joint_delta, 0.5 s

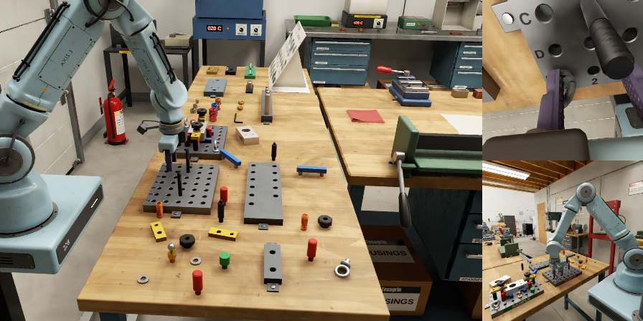R joints -33 33 12 122 -23 30 51, 372 290 38, 0 0 -100, -1 -100 0, 47. Torso joints 568. Base. Camera 617 -812 600, -4 89 -45, 100 5 2

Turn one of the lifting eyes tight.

R488478490557508459524500 B500500500
